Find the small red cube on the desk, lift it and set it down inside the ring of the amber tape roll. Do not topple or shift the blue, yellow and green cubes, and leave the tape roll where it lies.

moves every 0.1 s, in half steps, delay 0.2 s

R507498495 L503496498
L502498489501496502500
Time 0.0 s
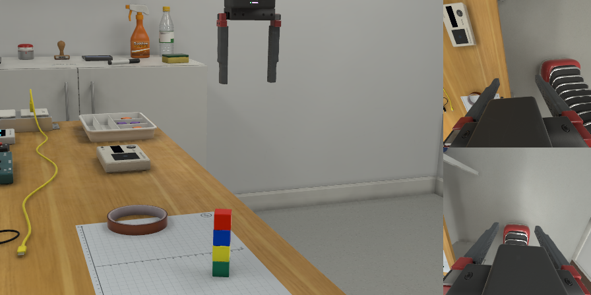C515 R606497627500600500595500531080e637427588 L512543520500600500595500531080e549480488

L502502474502492503500e502512472
L500506447506482508500e508526438
L498510416508472512493e518530407
L497512390512464514500e531530384
L498514377513458515495e546530373
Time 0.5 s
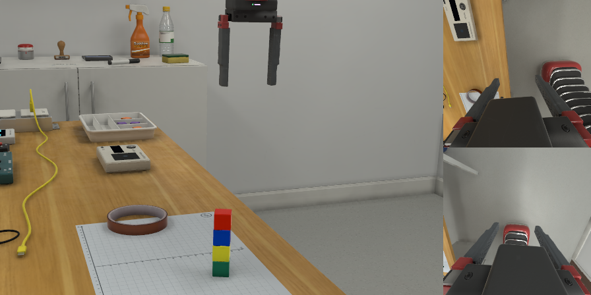C515 R607497627500600500595500531080e637426588 L512544515497600501593502537074e549482483

R504498495 L501514371516456516500e556528374
L498512367514454517496e563522381
L497510369514456517500e569526392
L500512366513456515495e572528404
R505498497 L498510367514456517500
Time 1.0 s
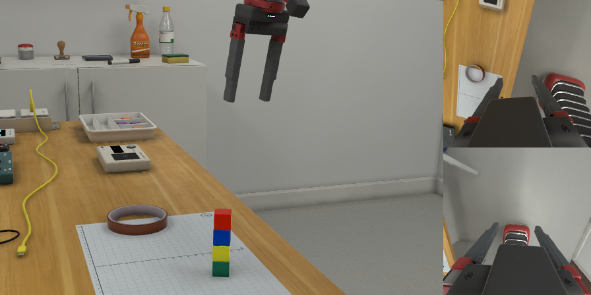C515 R607497626500600500595500531080e637427588 L510547487483598508575508566064e562488454

L499510365514456517495
L500510364514454517500e576520428
L502510365515456519495e574530439
L502510365513456518500e571536448
L500508364513456518500
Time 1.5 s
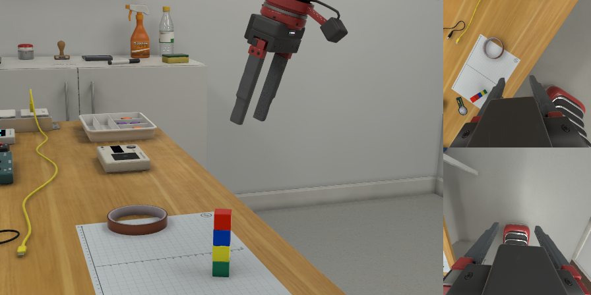C515 R607497626500600500595500531080e637426588 L509549462471595510552508585049e574491439

L500510364513454518500
L500512364513454518500
L497514373511458519500
L495518384509462516500
L493524410506472513500
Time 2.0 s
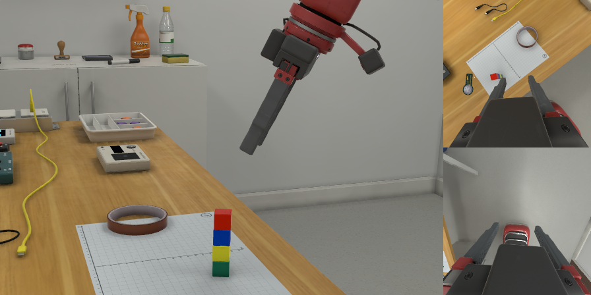C515 R607497626500600500595500531080e637426588 L509552435457590507522503597049e587497429

L489526442
L490522468
L491514487
L494506495
hold
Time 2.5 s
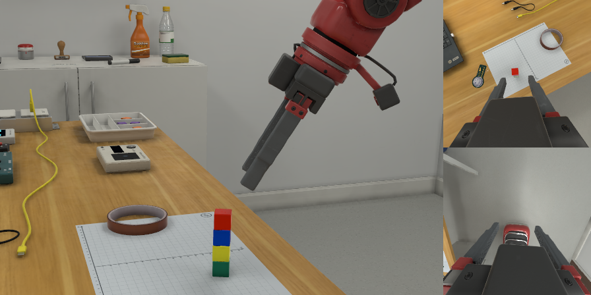C515 R607497626500600500595500531080e637426588 L507557420450587504507500600049e590501426

hold
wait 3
L503496498
L504494499
hold
hold
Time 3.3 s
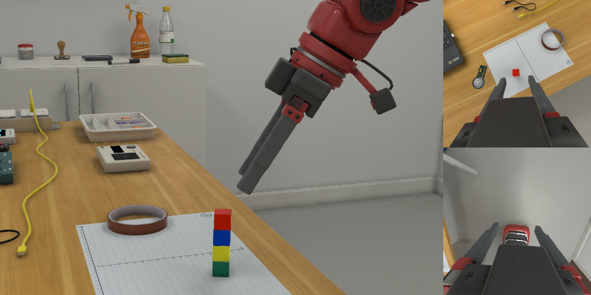C515 R607497626500600500595500531080e637426588 L506558420450587503507500600049e589501426

hold
L498508497
L491520497
L482534495
L478542496
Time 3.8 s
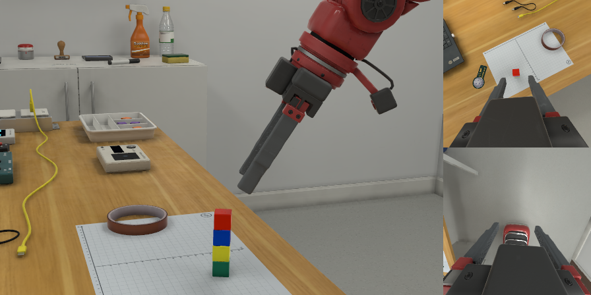C515 R607497626500600500595500531080e637426588 L506558420450587503507500600049e589501426

L477544502500500500500
L482542503
L487532502
L491522501
L496512501
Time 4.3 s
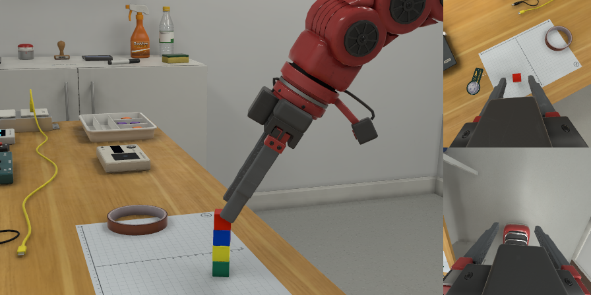C515 R607497626500600500595500531080e637426588 L501567419450587504508500600049e584505429

hold
L500500500
L502498499500500500460
L502498499500500500460
L502498499500500500460
L502498499501500502460
